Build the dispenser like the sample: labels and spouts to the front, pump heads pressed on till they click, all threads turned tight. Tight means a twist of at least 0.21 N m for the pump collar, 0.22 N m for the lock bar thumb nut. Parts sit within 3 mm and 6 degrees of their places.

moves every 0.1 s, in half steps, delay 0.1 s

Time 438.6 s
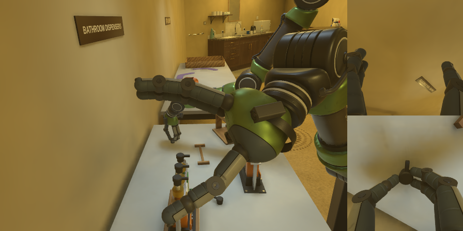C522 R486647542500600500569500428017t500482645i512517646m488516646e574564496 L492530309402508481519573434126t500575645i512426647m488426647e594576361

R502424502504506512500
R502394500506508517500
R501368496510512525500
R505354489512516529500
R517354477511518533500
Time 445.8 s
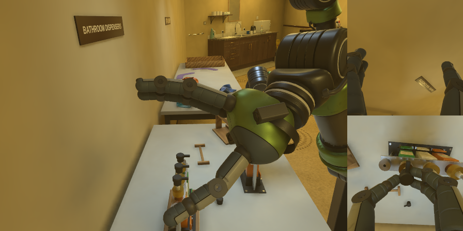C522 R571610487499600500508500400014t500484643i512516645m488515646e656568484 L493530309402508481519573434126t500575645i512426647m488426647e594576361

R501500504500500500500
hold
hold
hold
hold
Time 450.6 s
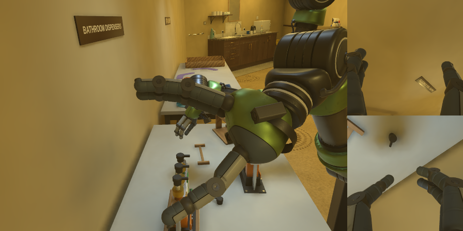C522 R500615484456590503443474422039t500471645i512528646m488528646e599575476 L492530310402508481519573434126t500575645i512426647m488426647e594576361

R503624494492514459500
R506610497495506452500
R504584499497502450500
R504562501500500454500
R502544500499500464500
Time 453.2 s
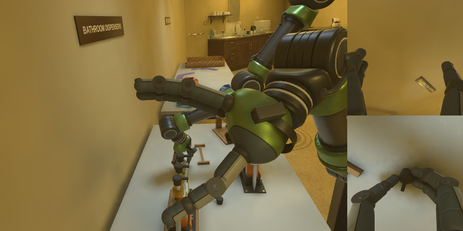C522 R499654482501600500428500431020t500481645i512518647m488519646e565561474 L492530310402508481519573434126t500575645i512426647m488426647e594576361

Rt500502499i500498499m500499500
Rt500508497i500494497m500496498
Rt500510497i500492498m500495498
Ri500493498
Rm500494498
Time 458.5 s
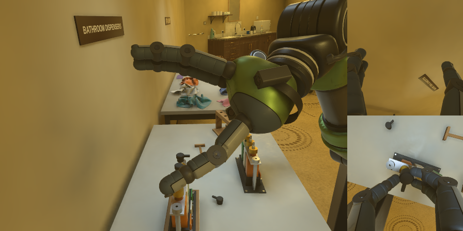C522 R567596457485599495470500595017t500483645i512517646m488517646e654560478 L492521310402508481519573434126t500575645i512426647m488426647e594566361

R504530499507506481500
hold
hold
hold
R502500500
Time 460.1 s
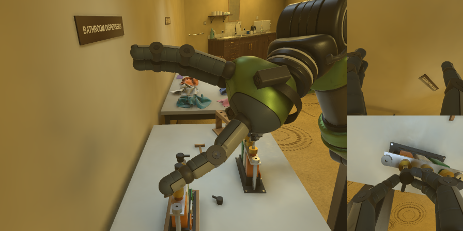C522 R569605457497600501476498597017t500483645i512517646m488517646e651561480 L492521310402508481519573434126t500575645i512426647m488426647e594566361

R502514500
R502514502
R502514500
R502516502
R502498502
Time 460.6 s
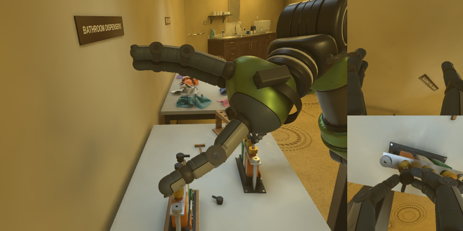C522 R569608457497600501476498597017t500483645i512517646m488517646e652561480 L492521310402508481519573434126t500575645i512426647m488426647e594566361

hold
hold
R500496500
hold
hold
hold
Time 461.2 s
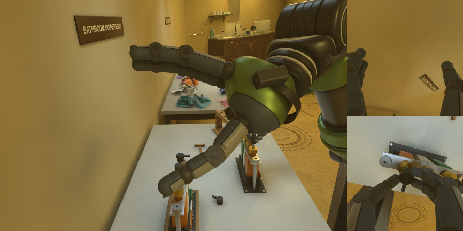C522 R568608457497600501476498597017t500483645i512517647m488517646e652561480 L492521310402508481519573434126t500575645i512426647m488426647e594567361

Rt500513495i500487495m500488495
Rt500523489i500479491m500480491
Rt500529484i500475488m500476488
R502502502m500476489
R502508502i500475488
R502512502
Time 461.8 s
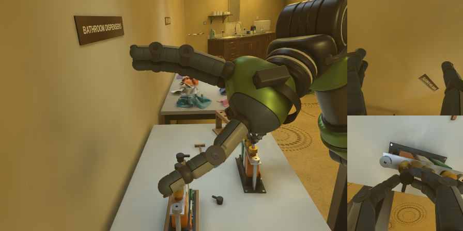C522 R568608457497600501476498597015t500484644i512516646m488516646e651561480 L492521310402508481519573434126t500575645i512426647m488426647e594566361

R502514500
R502518502
R502522502
R502524502
R502526502
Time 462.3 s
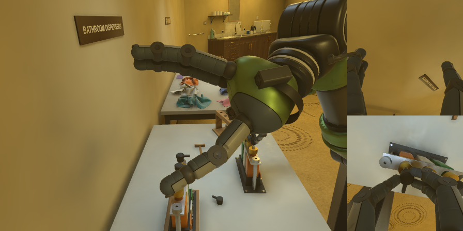C522 R569609457496600501476498597015t500485643i512516646m488517645e652561480 L492521310402508481519573434126t500575645i512426647m488426647e594566361

R502526502
R503530504
R503532504
R500500502500500500500
hold
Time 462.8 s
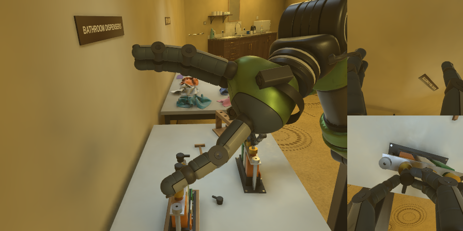C522 R568610456496600501476498597014t500485643i512516645m488517645e652561480 L493521309402508481519573434126t500575645i512426647m488426647e595566361

R500500502500500498500
hold
hold
hold
R504504501
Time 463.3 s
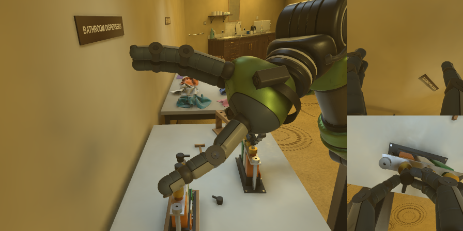C522 R568610457496600502476498597015t500485643i512516646m488517645e652561480 L492521310402508481519573434126t500575645i512426647m488426647e594567361

hold
R502502502
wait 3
R502504502t500522489i500481492m500482493
Rt500508497i500493498m500494498
Rt500499500i500501500m500501500
Rt500498500i500502500m500502500
Rt500497500i500503500m500503500
Rt500497500i500504500m500504500
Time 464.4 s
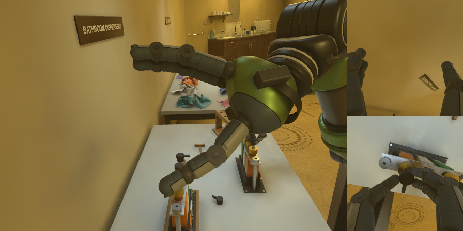C522 R568610457496600502476498597019t500482643i512518646m488519645e652561480 L492521310402508481519573434126t500575645i512426647m488426647e594566361

Rt500497500
Rm500502500
R504496501t500495501i500505500m500504500
R502478502t500494502i500506501m500505501
R502456500499496504500t500494502
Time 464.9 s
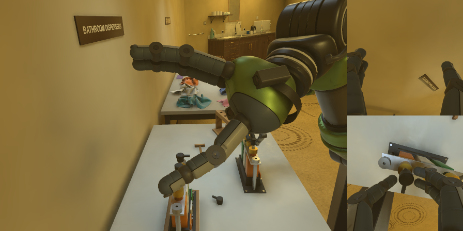C522 R568610457497600501476498597030t500476644i512524646m488524646e652561480 L492521310402508481519573434126t500575645i512426647m488426647e594566361

R495438497496486515500t500496501m500503501
R488432490492474527500
R475446477489460538500
R459464465488450544500
R447486457493440548500
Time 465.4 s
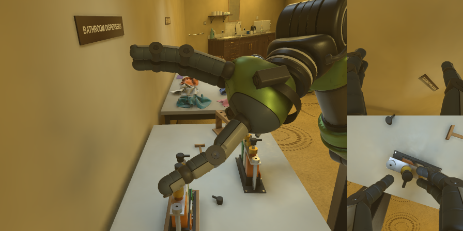C522 R565599455481598496461497592039t500471645i512527647m488527647e653560480 L492521310402508481519573434126t500575645i512426647m488426647e594566361

R441502454497434551500
R439516452503428550500
R441522454509426549500
R443528453516426544500
R443530455524424541500
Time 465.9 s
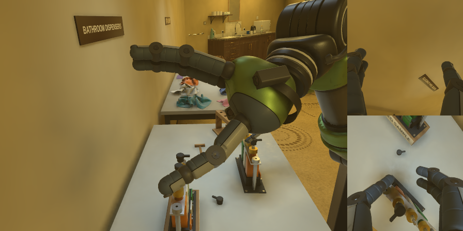C522 R552600445455587481427476564039t500471645i512527647m488527647e649562483 L492521310402508481519573434126t500575645i512426647m488426647e594566361

R445536455531424534500
R447540457536424529500
R450544459540426527500
R454550462544426524500
R459556467545426520500
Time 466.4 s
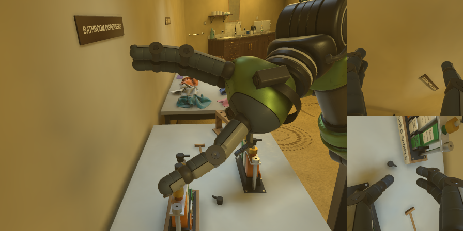C522 R540608436448581474415449511039t500471645i512527647m488527647e635565484 L492521310402508481519573434126t500575645i512426647m488426647e594566361

R464562471546426514500
R470570476548426509500
R475576481549426503500
R482582484550426495500
R486584488548428485500
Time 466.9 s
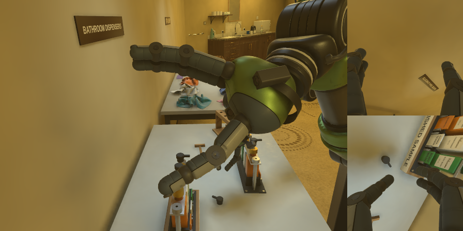C522 R533622431455586476430450450039t500471645i512527647m488527647e621567480 L492521310402508481519573434126t500575645i512426647m488426647e594566361

R491586491547432473500
R493586493545438461500
R493576495540452456500
R495560497536466455500
R498546498525480462500
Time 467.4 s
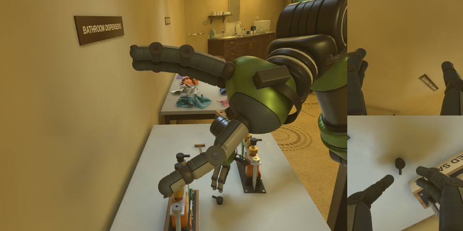C522 R531640429485598491454485413039t500471645i512527647m488527647e604566468 L492521310402508481519573434126t500575645i512426647m488426647e594566361

R500536502516488473500
R503524504
hold
hold
R502500502500500500500
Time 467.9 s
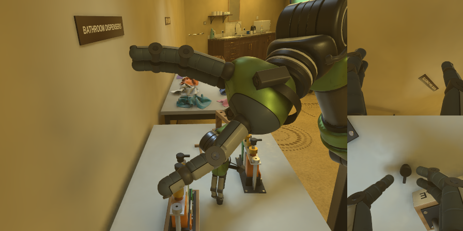C522 R531646429500600500459500409039t500471645i512527647m488527647e591562460 L492521310402508481519573434126t500575645i512426647m488426647e594567361

hold
hold
hold
hold
R500514502500504500500t500502500i500498500m500499500
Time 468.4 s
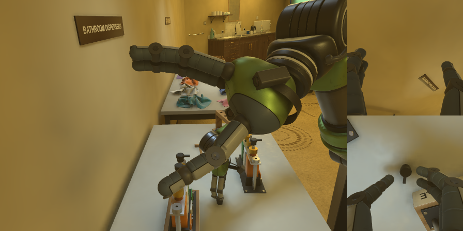C522 R531646429500600500459500409039t500471645i512527647m488527647e591562459 L492521310402508481519573434126t500575645i512426647m488426647e594566361

R499530504500508500500t500506499i500495499m500495499
R498542502t500502500i500498500m500498500
R500542502t500506499i500494499m500494499
R502530502t500499500i500501500m500500501
Ri500501500m500501500
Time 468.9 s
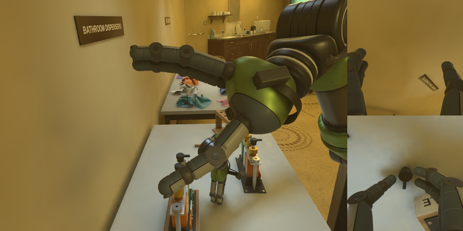C522 R531653429501600500456500410029t500477645i512523646m488523646e588561458 L492521310402508481519573434126t500575645i512426647m488426647e594566361

R502504502
Rt500503500i500496500m500496500
hold
Rt500504500i500495500m500495500
Rt500504500i500496500m500495500
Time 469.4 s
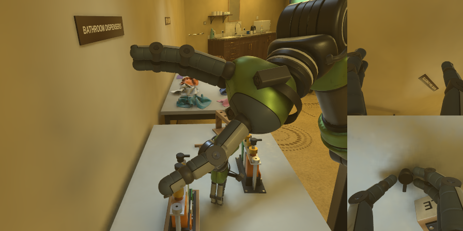C522 R531654429501600500456500410026t500478645i512521646m488521647e587560457 L492521310402508481519573434126t500575645i512426647m488426647e594567361

Ri500496500m500495500
Rt500504500i500496500m500495500
Rt500499500i500495500m500498500
Rt500501500i500499500
Rt500506498i500496498m500495498
Rt500512496i500494497m500492497
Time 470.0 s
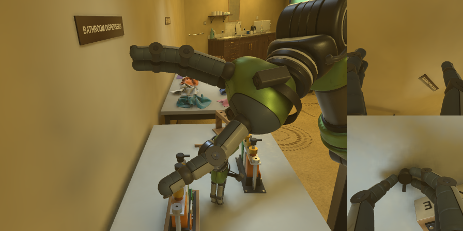C522 R531654429501600500456500410020t500479645i512516647m488517647e587560457 L492521310402508481519573434126t500575645i512426647m488426647e594566361

Rt500509497i500495498m500493498
Ri500494498m500493498
hold
hold
R502488502t500508497i500493498
R502478502498500502500m500492497
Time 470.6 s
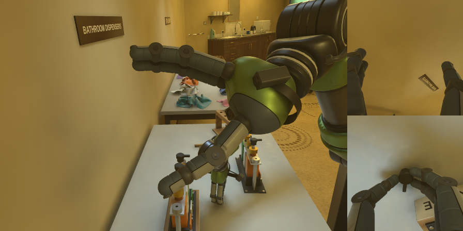C522 R531654429501600500456500410017t500482645i512516646m488516647e587560457 L492521310402508481519573434126t500575645i512426647m488426647e594566361

R502474502497500506500t500509497
R505474503493500511500
R505476503492500515500i500492497
R505478503492500515500m500491497
R502484502t500509497
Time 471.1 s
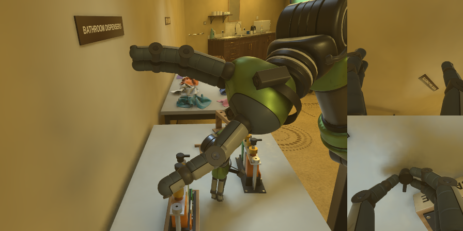C522 R531650429496600498456496410017t500482645i512516646m488516646e592563461 L492521310402508481519573434126t500575645i512426647m488426647e594567361

Rt500510497
hold
hold
Rt500510496i500491497
Rt500511496m500490496
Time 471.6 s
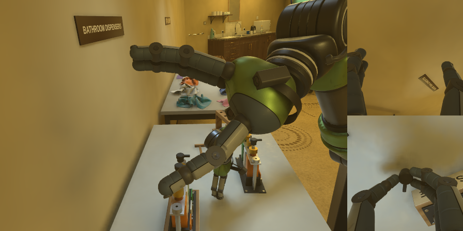C522 R531648429491600495456492410017t500482645i512516646m488516646e596564463 L492521310402508481519573434126t500575645i512426647m488426647e594566361

B500496500
B500485500
B501469500
B501454500
B501446500
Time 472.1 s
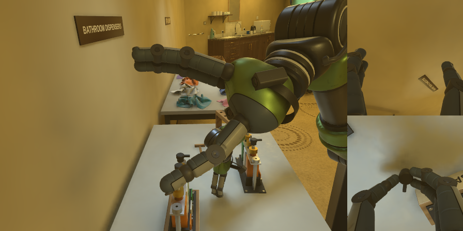C522 R531648434491600496456493410017t500482645i512516646m488516646e596564469 L492522313402508481519573434126t500575645i512426647m488426647e595567367

B501444500
R503498504498500500500 B501450500
B501461500
B501478500
hold
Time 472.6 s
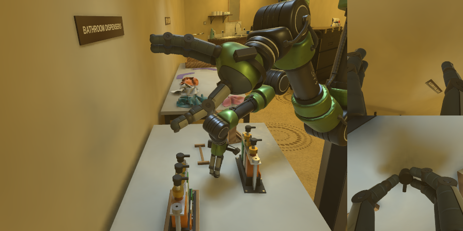C522 R533648463491599494456491411017t500482645i512516646m488516646e598564495 L495520345402508481519572433126t500575645i512426647m488426647e597566393

hold
hold
hold
hold
hold
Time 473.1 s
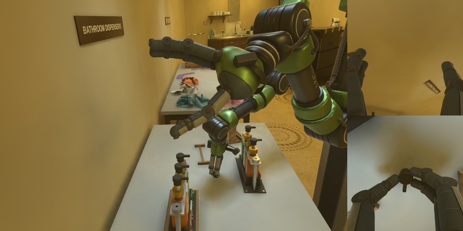C522 R533648462491600495456492410017t500482645i512516646m488516646e598564496 L494521341402508481519573434126t500575645i512426647m488426647e597567394

hold
hold
hold
hold
hold
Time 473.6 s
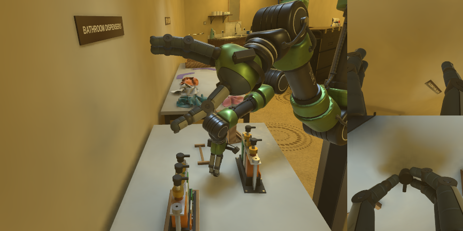C522 R533648463491599495456491410017t500482645i512516646m488516646e598564497 L494521344402508481519572434126t500575645i512426647m488426647e597566395

hold
hold
R503486504495504505500
R502472502491512511500
R504452501483524523500
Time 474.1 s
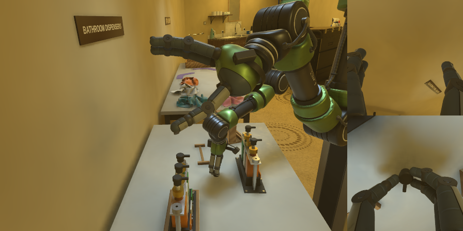C522 R533647463491599494456491411017t500482645i512516646m488516646e599564497 L494521344402508481519573434126t500575645i512426647m488426647e597567395

R509436505474536530500
R511422507465550535500
R511416507458558532500
R511414507453564527500
R511416507452568517500
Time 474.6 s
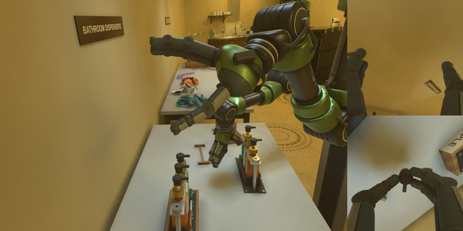C522 R534635463468593482439466429017t500482645i512516646m488516646e613567507 L495521343402508481519573434126t500575645i512426647m488426647e597567395

R513418506452570505500
R515420504455572494500
R519422505457572484500
R523426505458572478500
R527430508460572475500
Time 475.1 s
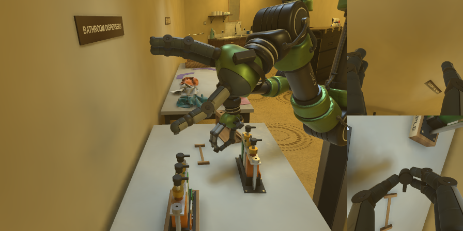C522 R536618464453584474417448481017t500482645i512516646m488516646e624567514 L494521343402508481519573434126t500575645i512426647m488426647e597566395

R534432509460572473500
R538436511464572471500
R544442512469572466500
R548448511474572461500
R550452513482572456500
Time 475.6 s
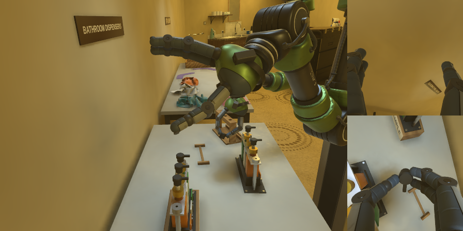C522 R542604465456586475414467538017t500482645i512516646m488516646e631567515 L495521343402508481519573434126t500575645i512426647m488426647e597566394

R554456513487570453500
R559460514491572453500
R567464517496572454500
R573470518500574456500
R577480517504572459500
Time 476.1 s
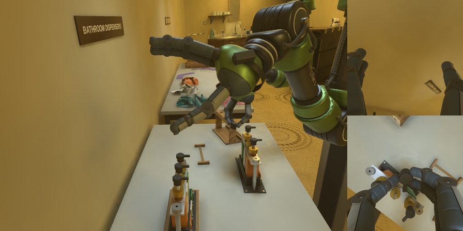C522 R553595468474595484439496579017t500482645i512516646m488516646e636566516 L494521343402508481519573434126t500575645i512426647m488426647e597566394

R577492517507568463500
R567514515510558468500
R552534513511548474500
R531550508510536482500
R517554504509526489500
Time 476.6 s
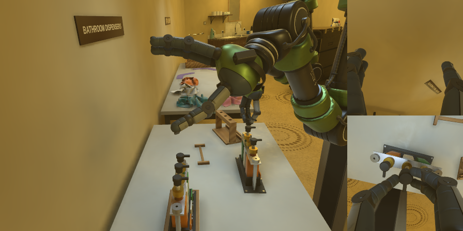C522 R568595471495600496480503598017t500482645i512516646m488516646e645563521 L495521343402508481519573434126t500575645i512426647m488426647e597566394

R506542501
R502522502502506498500
hold
hold
hold
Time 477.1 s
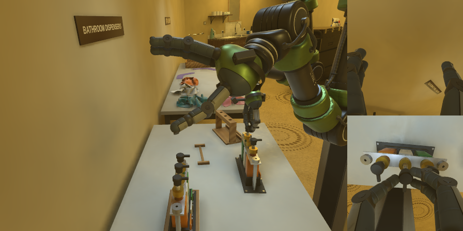C522 R570602472500600500492500600017t500482645i512516646m488516646e647563523 L494521343402508481519573434126t500575645i512426647m488426647e597566394

R504500499
R504502499502500502500
R504502499505500503500
R502504500505498503500
R502504500
R502508500502498502500
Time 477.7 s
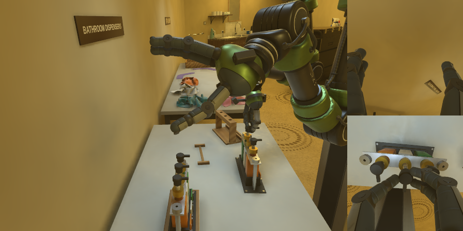C522 R570603471499600501492498600017t500482645i512516646m488516646e647563523 L494521343402508481519573434126t500575645i512426647m488426647e597566394

R502512500
R502514500
R502514502
R502514502
R502514502
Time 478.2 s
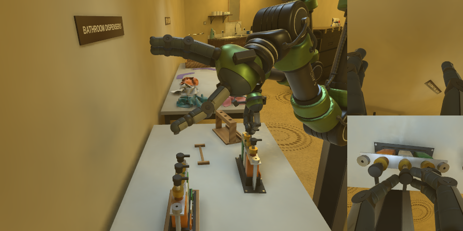C522 R570605471498600502491497600017t500482645i512516646m488516646e647563524 L494521343402508481519573434126t500575645i512426647m488426647e597566394

R502514500
R502514500
R502516500
R502518502
R502498502
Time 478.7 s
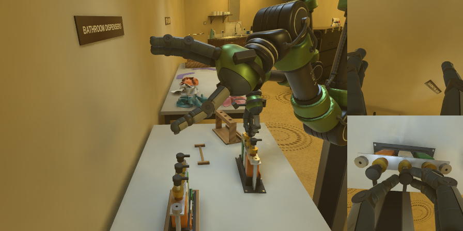C522 R570608471498600502491497600016t500482644i512516646m488516646e647562524 L495521344402508481519573434126t500575645i512426647m488426647e597566394

R502494502
hold
hold
hold
hold
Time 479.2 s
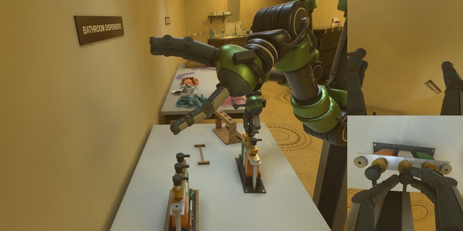C522 R570608471498600502491497600017t500482644i512516646m488516646e647562524 L494521344402508481519573434126t500575645i512426647m488426647e597567394

Rt500514495i500487495m500487496
Rt500524488i500479490m500479491
R502498500t500529484i500475488m500475488
R502502500
R502508500t500528485m500475488
R502512502
R502516502i500475488
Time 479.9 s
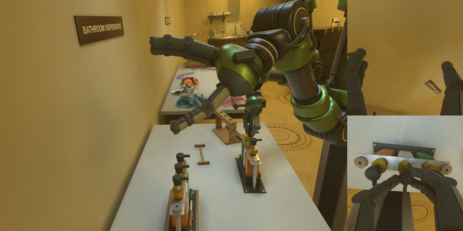C522 R570608471498600502491497600015t500484643i512515646m488515646e647562524 L494521343402508481519573434126t500575645i512426647m488426647e597566394

R502520502
R502524502
R502526502
R502526502
R502528502t500528485i500476489
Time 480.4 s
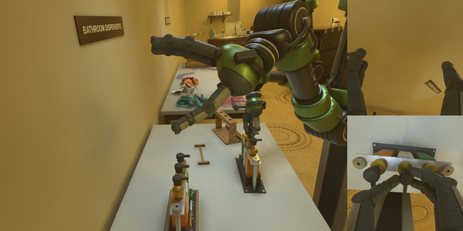C522 R570610471498600502491498600014t500484643i512516646m488515646e647562524 L495521344402508481519573434126t500575645i512426647m488426647e597566395

R502532502
hold
R500500500500500500500
R501500504
hold
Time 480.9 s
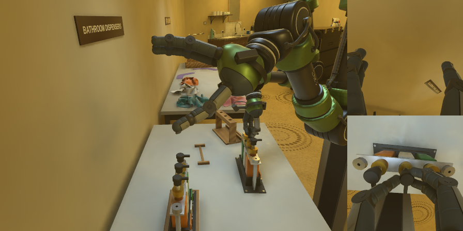C522 R570610471497600502491497600014t500485643i512516645m488516646e647562524 L495521343402508481519573434126t500575645i512426647m488426647e597566395

hold
hold
R504504501
hold
R505502503500500498500
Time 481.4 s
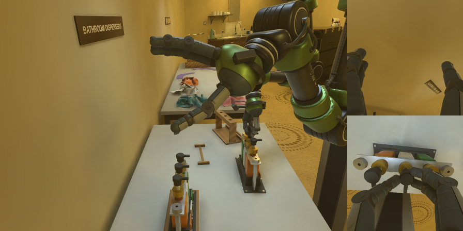C522 R570610471497600502491498600014t500485643i512516646m488516646e647562524 L495521343402508481519573434126t500575645i512426647m488426647e597567394

hold
hold
hold
hold
R504504501t500525487i500477490m500477490
Rt500512495i500489496m500489496
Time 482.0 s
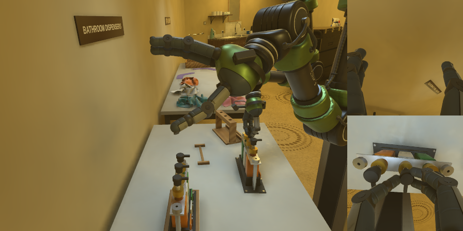C522 R570610471498600502491498600014t500485643i512516646m488516646e647562524 L495521343402508481519573434126t500575645i512426647m488426647e597566394

Rt500499500i500500501m500500501
Rt500499500i500502500m500502500
Rt500498500i500503500m500503500
Rt500497500i500504500m500504500
Rt500494501i500506500m500507500
Rt500493502
Rt500496502
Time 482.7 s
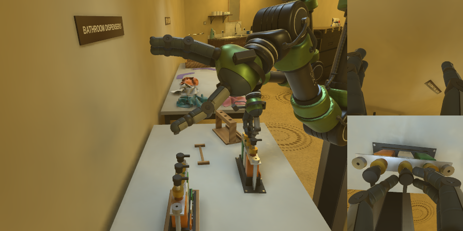C522 R570610471498600502491498600025t500479643i512522646m488521646e647562524 L494521343402508481519573434126t500575645i512426647m488426647e597566394

Rt500498501
Rt500497500i500503500m500502500
R502486502t500489500i500511500m500510500
R502466502t500487500i500513500m500513500
R498438498491500511500
R493418495479500525500
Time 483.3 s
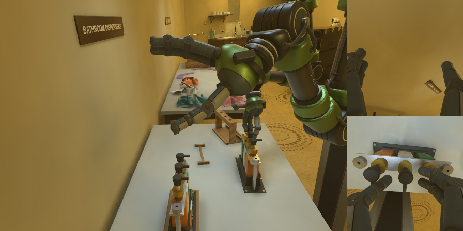C522 R570608471498600502491498600049t500466645i512533646m488533646e647562524 L494521343402508481519573434126t500575645i512426647m488426647e597566394

R484410486466500543500
R472410476457502554500
R461420467455502557500
R452434460457500554500
R455450466464500545500
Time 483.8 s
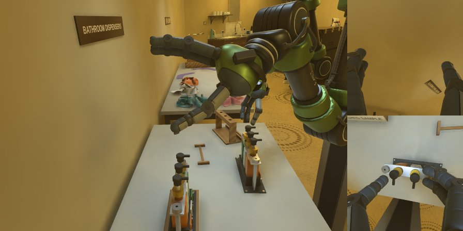C522 R565591467471594481489516598059t500461645i512538646m488538646e658558527 L495521344402508481519573434126t500575645i512426647m488426647e597566394

R466464474472500534500
R489476493481502525500
R516486514484502518500
R543492534486500516500
R561498548488500516500
